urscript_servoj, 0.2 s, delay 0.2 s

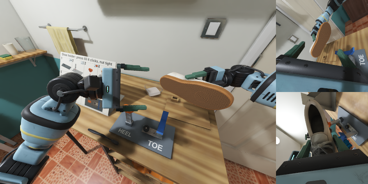R joints 118 66 -90 89 -10 67 7, 527 -242 225, -2 99 -16, -10 -16 -98, 72. L joints 78 18 -32 118 -95 60 -77, 459 -46 275, 7 -99 -15, -50 9 -86, 110. Torso joints 353. Base. Camera 218 -8 464, 77 -7 -64, -9 -100 0
servoj([2.0538, 1.1434, -1.5689, 1.5571, -0.1800, 1.1744, 0.1185]) # right
rq_move(89) # right
servoj([1.3679, 0.3219, -0.5661, 2.0551, -1.6532, 1.0495, -1.3410]) # left
rq_move(0) # left
set_torso([0.353])
set_base([0.000, 0.000, 0.0000])

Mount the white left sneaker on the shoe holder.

servoj([1.9364, 1.1594, -1.5305, 1.7321, 0.1020, 0.9957, 0.1495]) # right
rq_move(112) # right
servoj([1.4403, 0.2587, -0.6323, 1.9641, -1.6558, 1.0778, -1.4591]) # left
